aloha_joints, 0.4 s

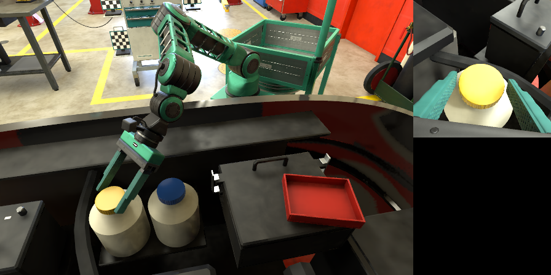R joints 21 54 70 82 60 -10 163, 1117 -4 948, 76 -13 -64, -17 -98 -1, 85. Camera 1272 414 1469, -61 -44 -66, -57 82 -2
[0.362, 0.941, 1.221, 1.422, 1.050, -0.181, 2.843, 0.66]

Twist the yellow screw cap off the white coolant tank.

[0.143, 0.977, 1.125, 1.212, 1.311, -0.192, 3.038, 0.45]
